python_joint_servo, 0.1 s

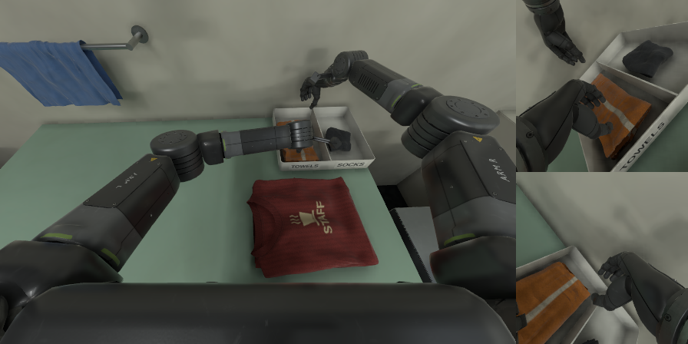R joints 87 26 -88 45 91 -46 -7, 717 -208 138, 5 2 -100, 91 41 5, 41, tips 15 19 124, 21 75 126, 4 75 125, -13 75 122, -28 78 109. L joints 73 -4 -88 72 27 -65 70, 546 -168 70, 17 -5 -98, -94 30 -17, 43, tips 14 -17 124, 21 -76 125, 4 -76 126, -12 -76 122, -28 -78 109. Torso joints 297. Base. Head 0 54. Camera 84 -2 575, 55 0 -84, 0 -100 0
right.servo_j([1.519, 0.447, -1.545, 0.781, 1.595, -0.806, -0.128])
right.gripper.move(0.041)
right.move_thumb(0.015, 0.019, 0.124)
right.move_index(0.021, 0.075, 0.126)
right.move_middle(0.004, 0.075, 0.125)
right.move_ring(-0.013, 0.075, 0.122)
right.move_little(-0.028, 0.078, 0.109)
left.servo_j([1.269, -0.075, -1.543, 1.252, 0.471, -1.137, 1.221])
left.gripper.move(0.043)
left.move_thumb(0.014, -0.017, 0.124)
left.move_index(0.021, -0.076, 0.125)
left.move_middle(0.004, -0.076, 0.126)
left.move_ring(-0.012, -0.076, 0.122)
left.move_little(-0.028, -0.078, 0.109)
torso.move(0.297)
base.move(0.000, 0.000, 0.000)
head.move(0.000, 0.951)

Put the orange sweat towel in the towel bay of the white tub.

right.move_thumb(0.015, 0.020, 0.124)
right.move_index(0.021, 0.075, 0.125)
right.move_middle(0.004, 0.074, 0.126)
left.servo_j([1.269, -0.092, -1.539, 1.226, 0.488, -1.152, 1.216])
left.gripper.move(0.044)
left.move_thumb(0.015, -0.017, 0.124)
left.move_index(0.021, -0.075, 0.125)
left.move_middle(0.004, -0.075, 0.125)
head.move(-0.001, 0.950)
